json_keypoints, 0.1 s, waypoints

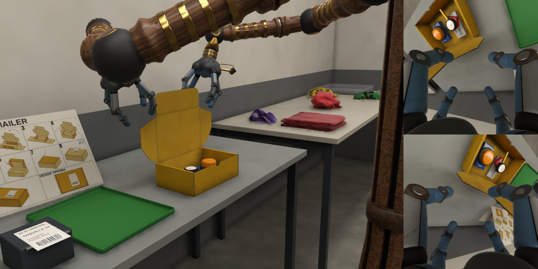R 712 -178 1053, 1 41 -91, 33 86 39, 103, tips 0 -62 179, 61 0 179, 0 61 179, -62 0 179. L 726 166 1053, -1 -41 -91, -27 88 -39, 104, tips 0 62 179, 61 0 179, 0 -61 179, -61 0 179. Base. Camera -190 1010 1255, 58 -78 -23, -80 -60 -2
{"right": {"points": [710.8, -226.8, 1162.5, 691.4, -230.8, 1029.0, 732.8, -124.8, 1076.9], "thumb": [0.0, -61.7, 179.4], "index": [61.4, 0.0, 178.8], "middle": [0.1, 61.4, 179.0], "ring": [-61.5, 0.0, 179.0]}, "left": {"points": [727.6, 214.7, 1162.8, 709.7, 220.4, 1029.2, 742.5, 111.3, 1077.3], "thumb": [0.0, 62.0, 178.6], "index": [61.3, 0.2, 178.7], "middle": [-0.1, -61.3, 178.5], "ring": [-61.5, 0.0, 179.0]}, "base": [0.0, 0.0, 0.000]}

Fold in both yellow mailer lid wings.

{"right": {"points": [712.7, -200.0, 1144.4, 694.8, -205.2, 1010.8, 734.6, -98.5, 1058.3], "index": [61.6, 0.0, 178.8], "middle": [0.1, 61.5, 178.9], "ring": [-61.7, 0.0, 178.9]}, "left": {"points": [727.3, 189.3, 1144.5, 709.4, 195.1, 1010.8, 742.3, 86.1, 1058.8], "thumb": [0.0, 62.1, 178.6], "index": [61.2, 0.2, 178.8], "middle": [-0.1, -61.2, 178.6], "ring": [-61.6, 0.0, 178.9]}, "base": [-0.2, -0.4, 0.000]}
